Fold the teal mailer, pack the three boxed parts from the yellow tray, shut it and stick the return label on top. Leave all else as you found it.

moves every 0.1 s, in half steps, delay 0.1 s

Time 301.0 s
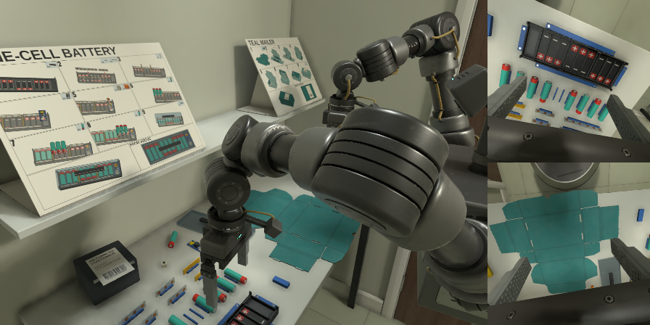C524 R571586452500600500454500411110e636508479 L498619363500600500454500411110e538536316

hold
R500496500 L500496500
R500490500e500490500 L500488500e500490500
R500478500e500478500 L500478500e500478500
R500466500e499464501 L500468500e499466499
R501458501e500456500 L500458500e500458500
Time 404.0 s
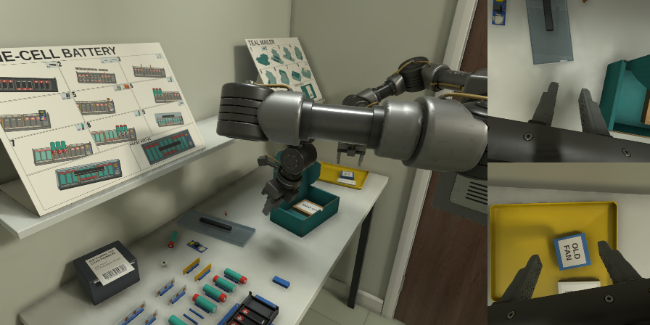C524 R622641562512592538595500470078e662542539 L525629446472591529572500570030e506539385

R501548499
R500552500
R500548500
R500536500e487520494
R500526500
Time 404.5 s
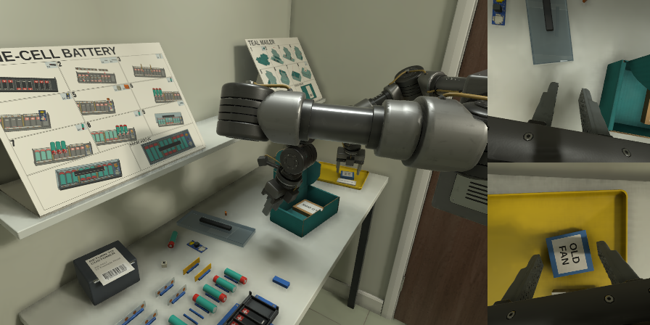C524 R622652562513592538595500469075e660549538 L525629446472591529572500570030e506539385

R501520499
hold
hold
hold
R500500500500502500481
hold
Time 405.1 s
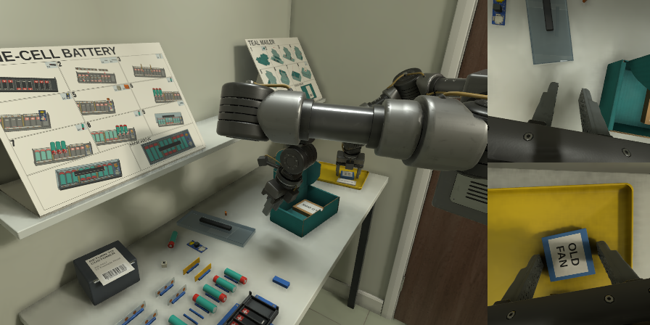C524 R622655562512592538595500470075e659551537 L525629446472591529572500570030e506539385

hold
hold
hold
R500500500500500500497
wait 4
R500466500
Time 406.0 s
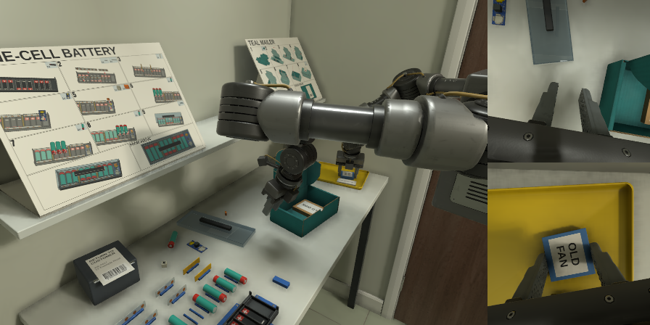C524 R622655562513592538595500469057e659552537 L525629446472591529572500570030e506539385

R497434495500496500500
R481422467501482501500
R465436434500466500500
R451456408501454499500
R445476397501448499500e459476482
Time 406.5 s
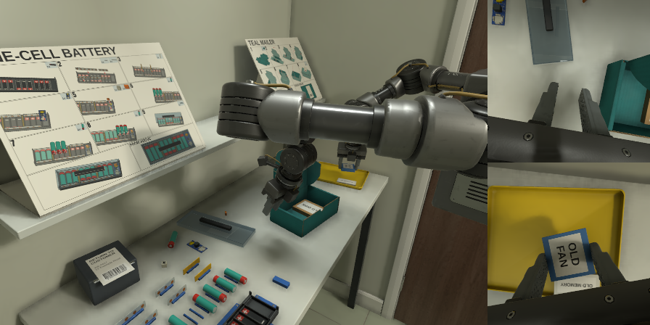C524 R618643556508591540598501480057e660542538 L525629446472591529572500570030e506539385

R442488391500444500500e454486480
R440490393500444500500e452486476
R442490391499444499500e449492473
R442490391499444499500e444492469
R442488391500444500500
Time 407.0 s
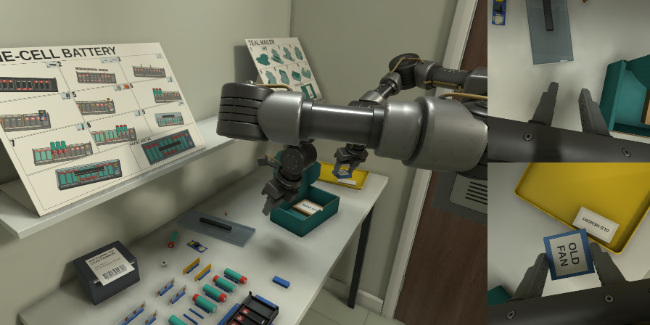C524 R604638529489591540596500528057e648538533 L525629446472591529572500570030e506539385

R440488393499446501500
R437490393499452501500
R433492397500460500500
R425498404500474500500e426500436
R416502411
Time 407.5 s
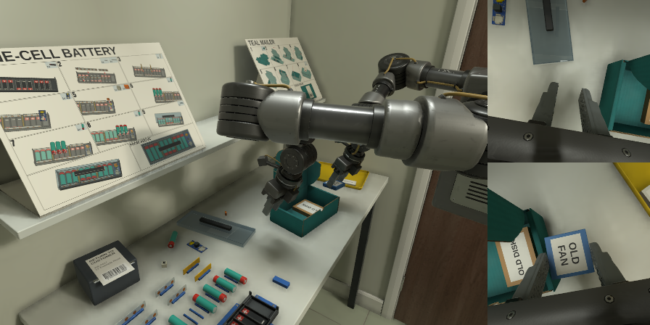C524 R588636502473591531575500566056e633538523 L525629446472591529572500570030e506539385

R405502417
R399502423
R397504432
R397504438
R414502450
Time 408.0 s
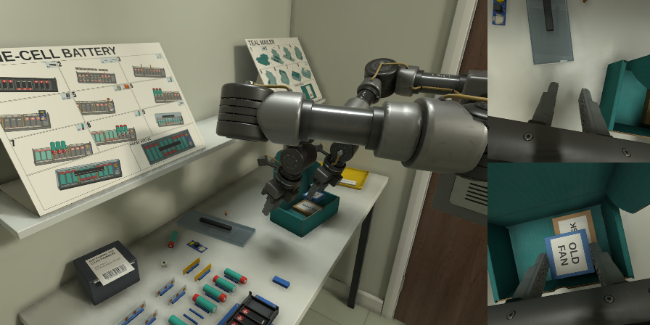C524 R564636482472591529572500569056e615541503 L525629446472591529572500570030e506539385

R437500462
R468500482
R488500495
hold
hold
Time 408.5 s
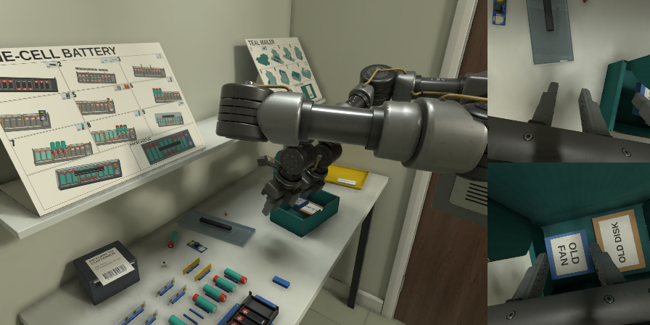C524 R550637474472591529572500569056e607544490 L525629446472591529572500570030e506539385

hold
R501518501
R503540503
R503558503e503552500
R501562501e504558498
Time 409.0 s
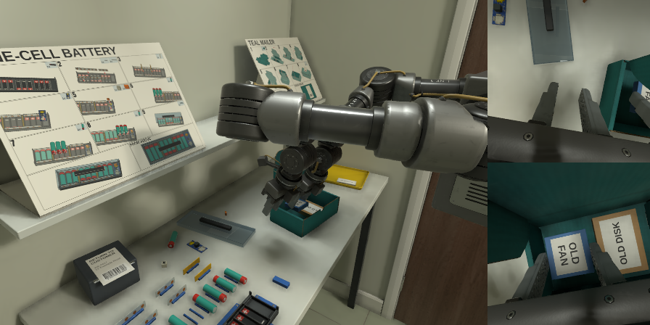C524 R550641475472591529572500569056e608546490 L525629445472591529572500570030e506539385

R500556500e503548494
R501544499e504546496
R500526500e507534504
R501518501e506528503
Re504514504
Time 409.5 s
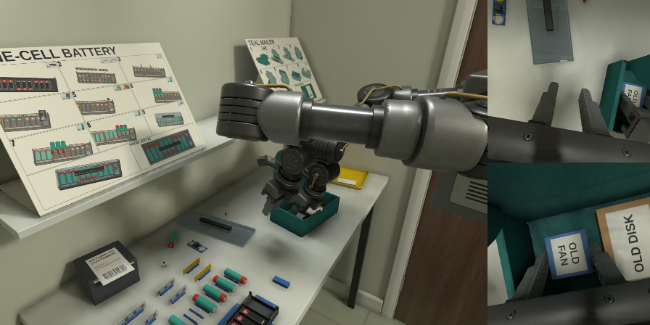C524 R550653475472591529572500569056e609558490 L525629446472591529572500570030e506539385

hold
hold
hold
R500502500499500499511
hold
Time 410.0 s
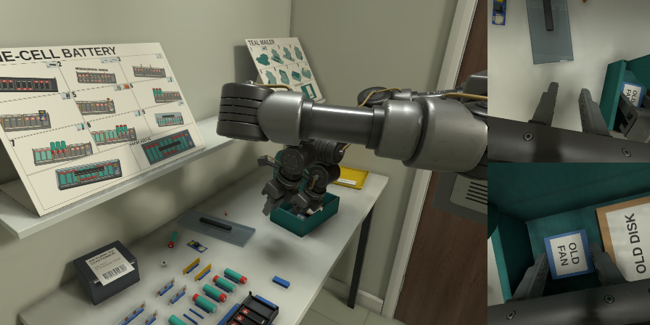C524 R551654475471591530572500569056e609560490 L525629446472591529572500570030e506539385

hold
hold
R501482499
R503450497
R513420501
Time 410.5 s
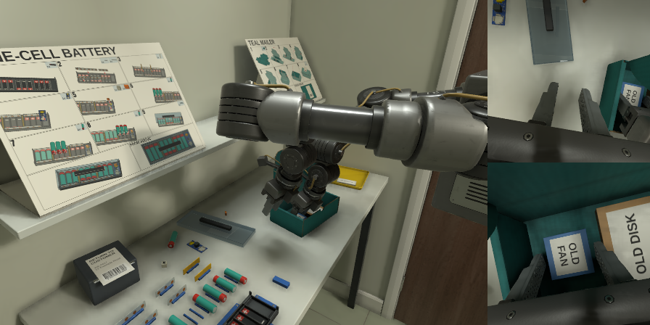C524 R550653475472591529572500569068e609560490 L525629446472591529572500570030e506539385

R526406510
R550422531500500500528e523424553
R577456552e536426565
R596484570e550444577
R600494574e560472583
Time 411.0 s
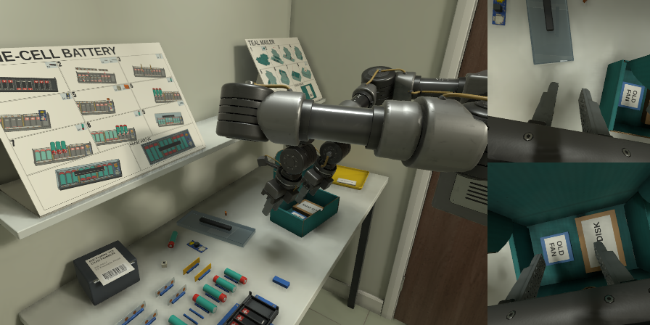C524 R560635480471591529572500570070e613544501 L525629445472591529572500570030e506539385

R602496575e573484587
R600496574
R596500578501514499500
R587504589501536499500
R573510595500558500500e541482532
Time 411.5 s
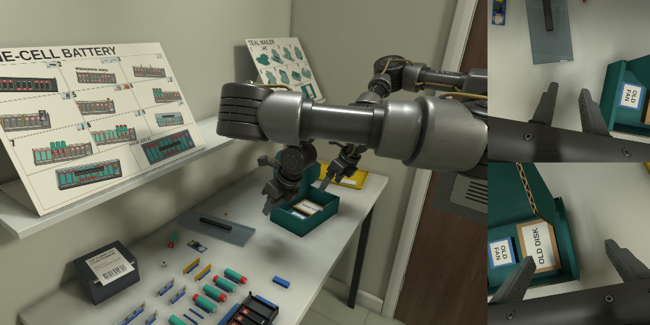C524 R585634498472591530574500567096e631539521 L525629446472591529572500570030e506539385

R567514603500572500500e528478520
R562514604501580499500e527490518
R562514604500582497500e531506522
R564514606499582499500
R562514604500582500500
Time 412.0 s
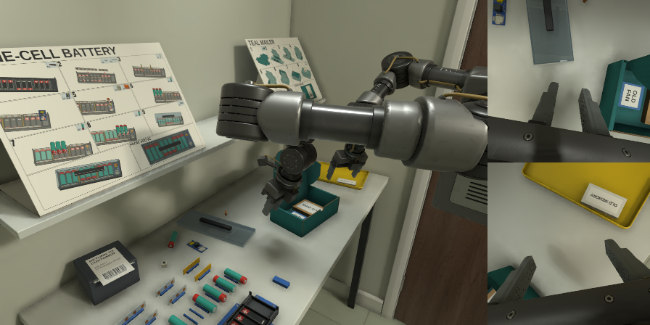C524 R602638523495591540599500513096e641537528 L525629445472591529572500570030e506539385

R556514590501574499500
R545510573501560499500
R528504547500538500500
R512502519
hold
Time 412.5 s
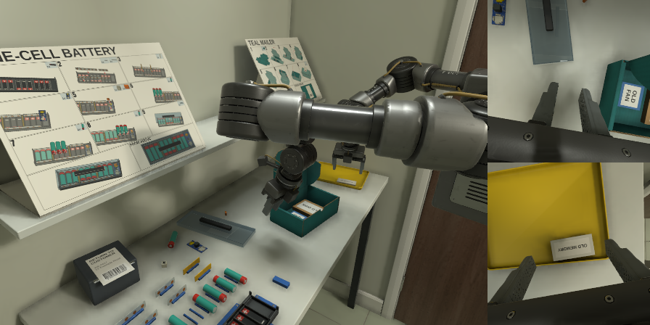C524 R615640544518592536590500457096e649541533 L525629446472591529572500570030e506539385

hold
hold
hold
R501516501500500500492
R503532500
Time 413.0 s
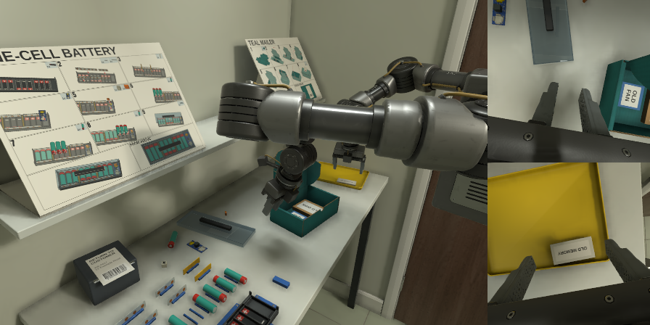C524 R615640544518592536590500456096e649541533 L525629446472591529572500570030e506539385

R503548500
R500552500
R501546501
R500536500e488522492
R501526499501500501500
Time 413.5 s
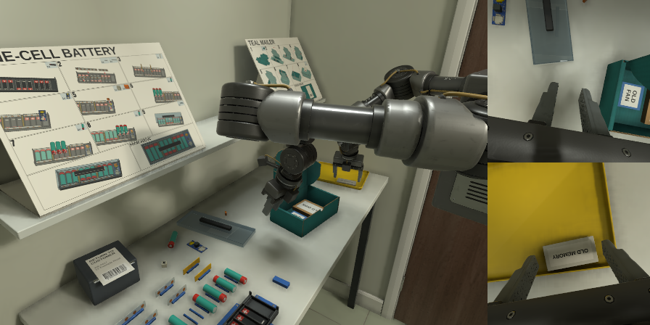C524 R616651545518592536590500456088e648549532 L525629446472591529572500570030e506539385

R501520499
R501512499
hold
hold
R500500500500500500486
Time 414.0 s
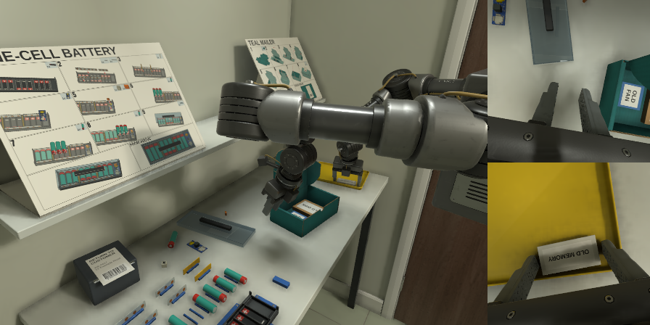C524 R616655544518591536590500456088e646552531 L525629446472591529572500570030e506539385

hold
hold
hold
hold
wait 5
R500466500
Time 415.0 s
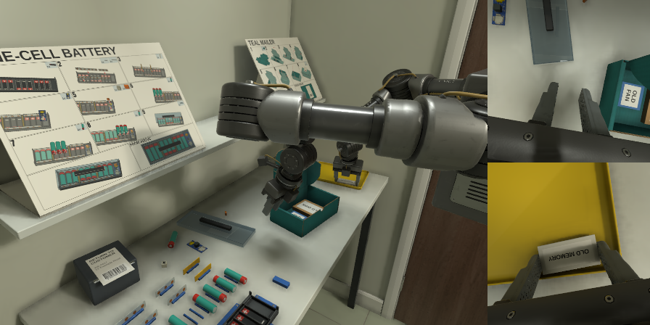C524 R616655544518591536590500456075e646552531 L525629446472591529572500570030e506539385

R496432496500496500500
R479420470500474500500
R460434440500448500500
R444456418500428500500
R437472409500418500500e468468479
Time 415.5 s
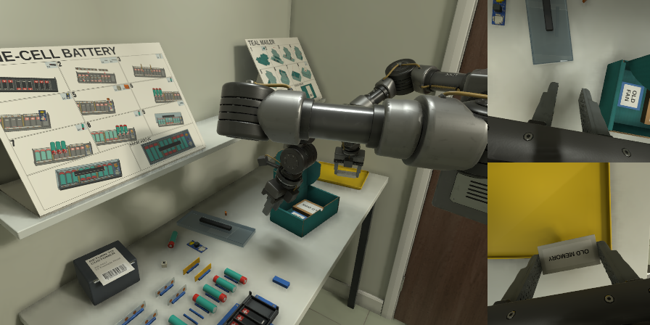C524 R612642539511591539596500472075e647542532 L525629446472591529572500570030e506539385

R435484404500414500500e465476476
R437486406500414500500
R437486403500414500500
R434484403500418500500
R427490405500438500500
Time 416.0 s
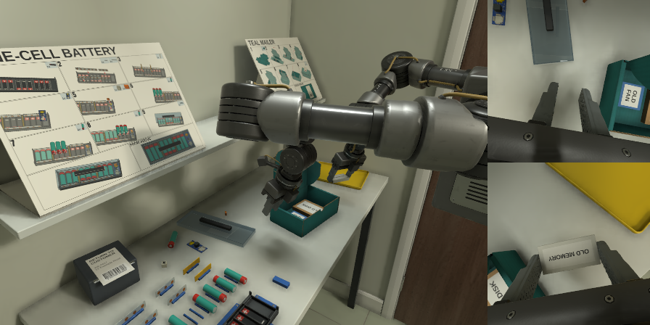C524 R596637515482591537590500544075e639536527 L525629446472591529572500570030e506539385

R418496408500462500500e433502446
R411500410e420506428
R409502416e421510421
R420504442499500501500e443514438
R439506472e467510459
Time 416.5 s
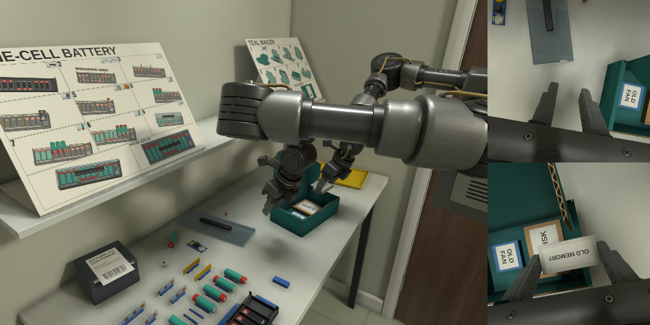C524 R575636493472591530572500569075e623537513 L525629446472591529572500570030e506539385

R467504495e486506482
R486500501
hold
hold
hold
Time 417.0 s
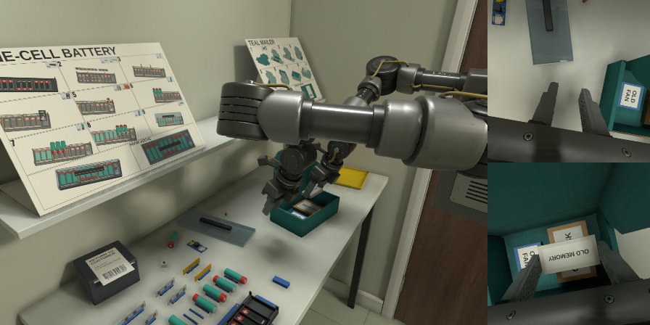C524 R566637489472591529572500569075e618539507 L525629446472591529572500570030e506539385

R500516500
R500534500
R501550499
R501554499
R500550500
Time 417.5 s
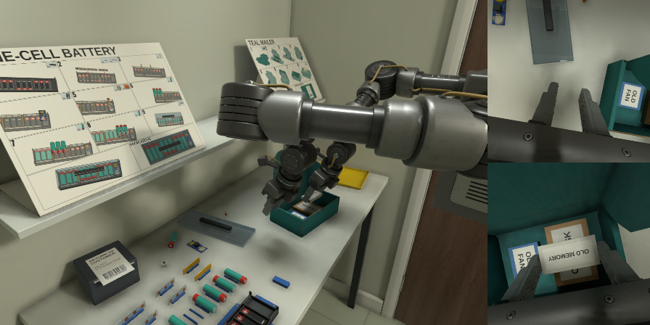C524 R566643489472591529572500569075e618543507 L525629446472591529572500570030e506539385

R500538500
R501524499
R500516500
hold
R500504500
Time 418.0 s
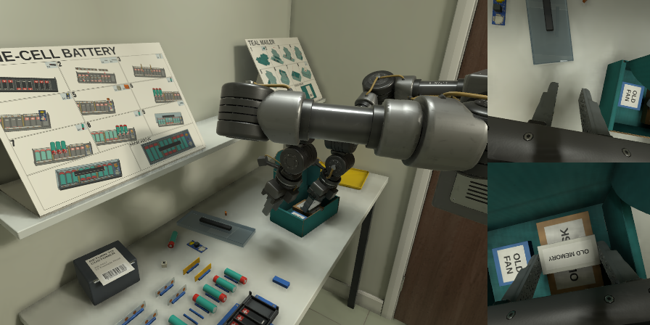C524 R566652489472591529572500569075e617551506 L525629446472591529572500570030e506539385

hold
hold
R500502500500500500511
hold
hold
hold
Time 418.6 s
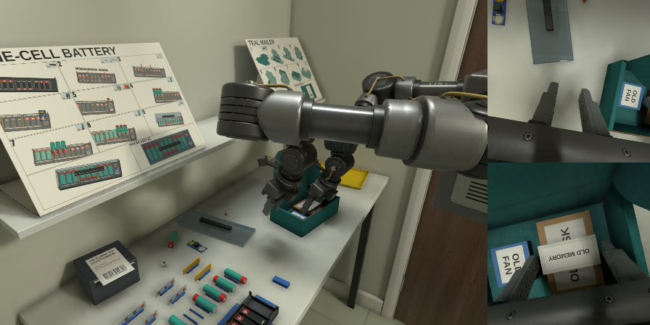C524 R566652489472591529572500569086e617551506 L525629446472591529572500570030e506539385

R503480500 L500490503501494493500
R505450497 L503476505502482483500
R514424496494506500500 L503458508503468470500
R530414497487518499500e521432527 L505448512502460462500e499482483
R552430501474536499497e539446546 L504442514503456457503e497470470
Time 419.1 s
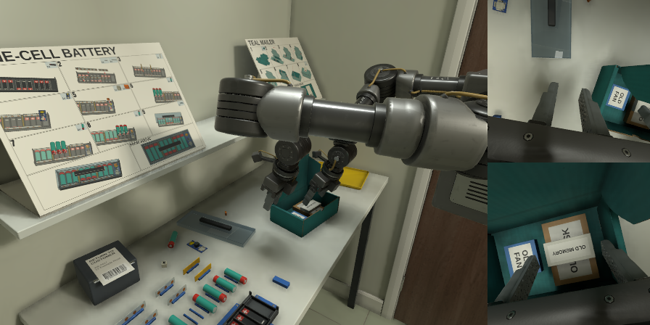C524 R568642488472592528574502567086e618545507 L525623447481594527560489580030e506536383

R571458507463554499500e562472566 L505442515503456457500
R581480511455566500500 L504440517503454457500
R583490512450570498500 L505442518502454456500
R566498513449572500500 L504442517505454456500
R541504518449572500500 L505444518505454456500
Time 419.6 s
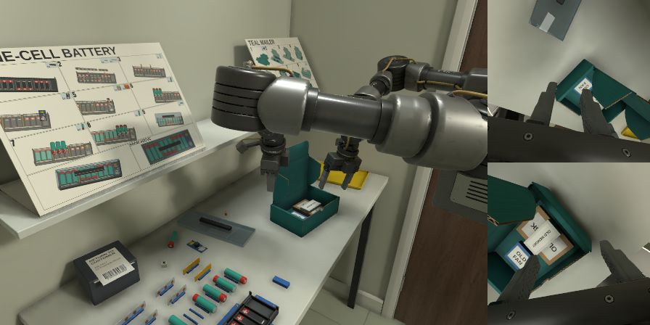C524 R585633490481598507596518520083e634539523 L526609451507596527517473595033e505531376

R519510517452570500500 L507448525505454456500
R510510519452570500500 L509452541503454455500
R501512525452570500500 L513460557503454455503
R488512535450568501500e572546527 L518466570503456457500
R477510538456560501500 L520468574503456457500
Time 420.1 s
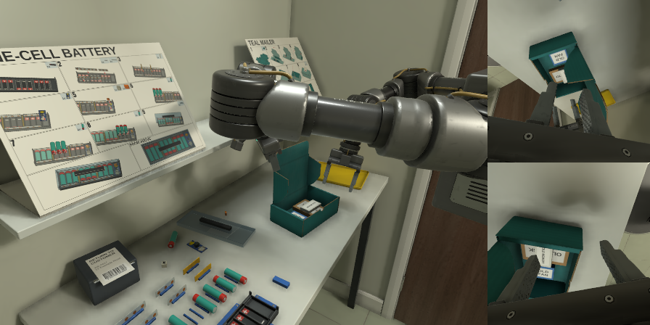C524 R589635495475594478588512454083e656550536 L529597461531588537467473591033e504532372

R468506536466548502500 L518466575503454457500
R472504526479532500500 L515472564505460461500
L513478552504468469500
R495500503497504500500 L509484532502480480500
L505490515502490491500
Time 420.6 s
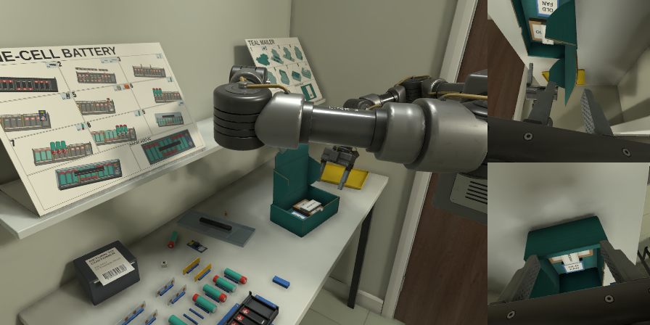C524 R583637502467588467569500428083e664557538 L533590477542575551433488573036e505538378

hold
hold
L499502499500500500500
R499502499 L500504500
R491508495 L507514507503500503500
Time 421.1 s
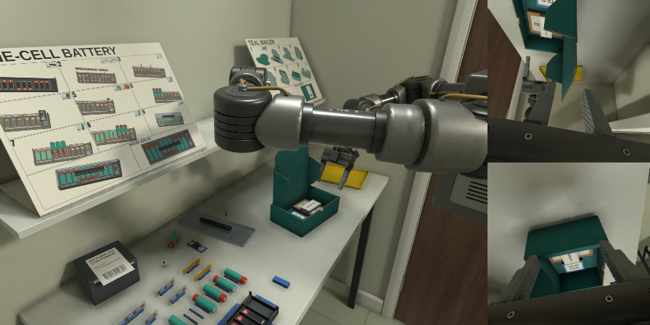C524 R583637502466588467569500428083e664557538 L533589478542574553431489571036e505540378

R484516488500502500500 L517528517504502504500e499510510
R484524488 L524544530504502504500
R490530493 L528552538500502503478
R496534499 L529554539
R499534499 L527548535500500500500
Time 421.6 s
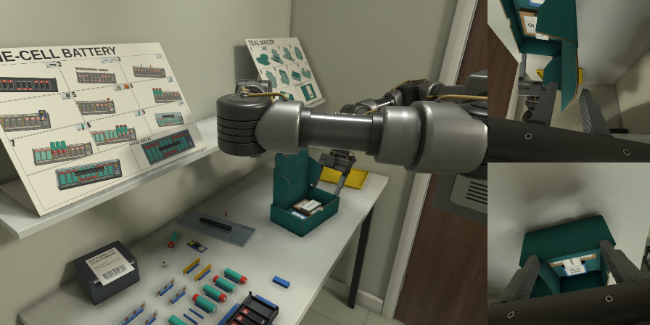C524 R580641500466588467569499427083e661560537 L538598484541574553432486572024e506543383

R500534500 L515532522
hold
hold
hold
hold
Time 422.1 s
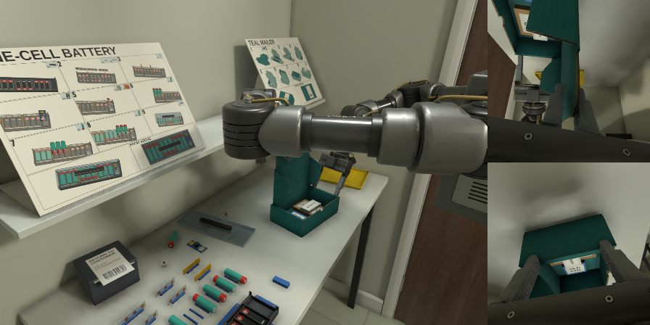C524 R580641500465587466569499427083e661561537 L542603487541573554432485572014e507548388

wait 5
L492504506
L491504508
hold
hold
hold
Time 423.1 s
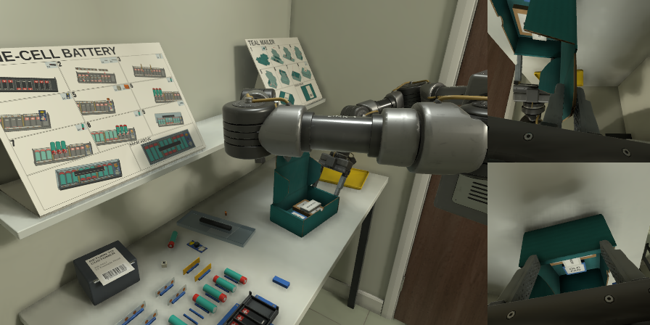C524 R580641500465587466569499427083e661562537 L541603488541574554432485572014e507547388

L496504504500500500486
hold
hold
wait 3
L492502506504500504500
L489504509515500513500
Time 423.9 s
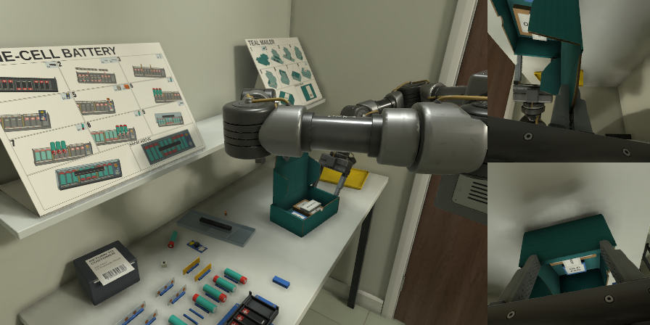C524 R580641500465587466569499427083e661562537 L541603488541574554432485572002e507548388

L484508515528500528500
L478514521546500544500
L473520530561502558500
L471528533569502564500e501584442
L471536533570502566500e513606450
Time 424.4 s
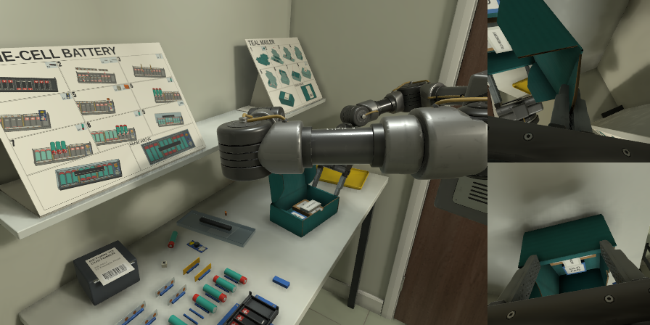C524 R580641500465587466569499427083e661562537 L538605491518560578445441559002e506555380

L473542533566500562500
L473542530558500555500
L479538524543498542500
L485530516527498527500
L491520510511498512500
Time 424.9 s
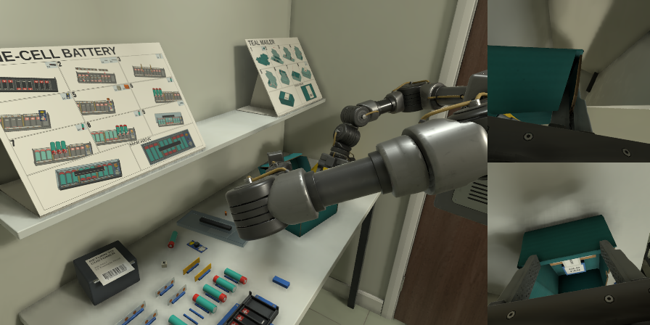C524 R580642500464587467568500427083e662562537 L532612497500518598483403518002e511581371

L495516506
hold
hold
L511494488478498480524
L527472467460498461537e465418485
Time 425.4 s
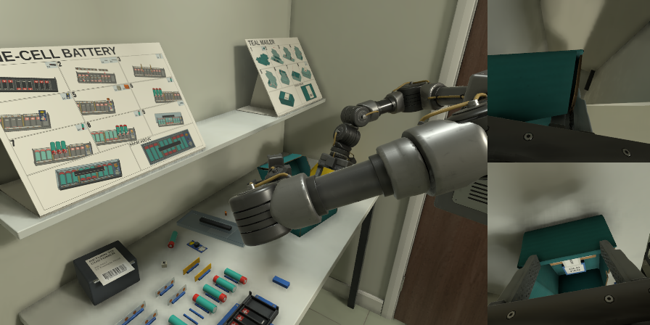C524 R580642500464587467568500427083e662562537 L532612497500516599485402516002e513584372

L532452435448498450500e456380471
L524440414448500450500e460366461
L505440413457500458500
L491450433466498469500
L488472462479500481500
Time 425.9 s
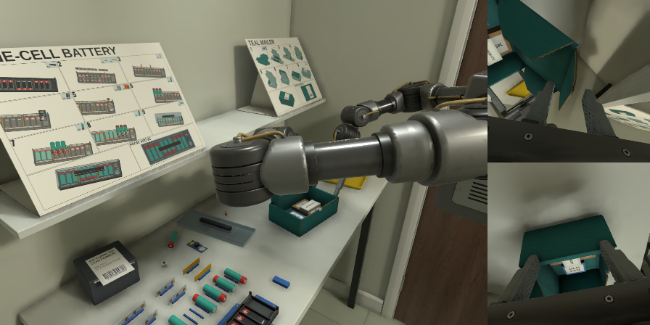C524 R580642500464587466568500427083e662562537 L538599480511550586453427549039e504558364

L492490488
hold
hold
L498490536480498493500
L501476568461494484500
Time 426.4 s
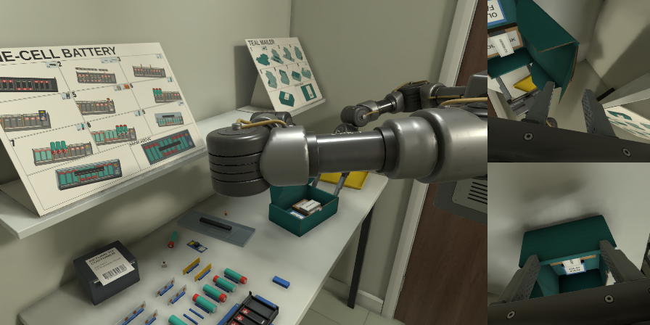C524 R580642500464587467568500427083e662562537 L537596476514556582449434554039e503552361

L508470599451490480500
L517482607451490480500
L530508605468492488500
L541536593486496495500e544498612
L543548568e534516576
